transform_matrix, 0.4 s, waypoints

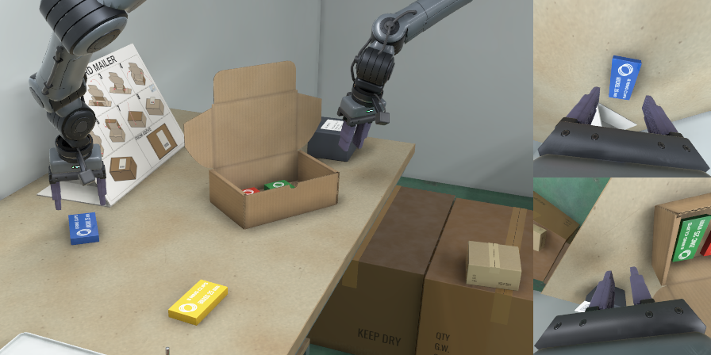R 356 -169 911, 31 0 -95, 3 100 1, 30. L 447 453 882, 30 -9 -95, 29 96 0, 76. Base. Camera -870 853 1517, 77 -50 -40, -54 -84 1
right matrix: -0.951 0.026 0.309 0.356 0.028 1.000 0.002 -0.169 -0.309 0.010 -0.951 0.911; gripper: 0.030
left matrix: -0.908 0.293 0.298 0.447 0.278 0.956 -0.093 0.453 -0.312 -0.002 -0.950 0.882; gripper: 0.076
base: 0.000 0.000 0.000

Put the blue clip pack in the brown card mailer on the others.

right matrix: -0.951 0.026 0.309 0.356 0.028 1.000 0.002 -0.169 -0.309 0.011 -0.951 0.911
left matrix: -0.910 0.284 0.302 0.456 0.271 0.959 -0.086 0.448 -0.313 0.004 -0.950 0.819
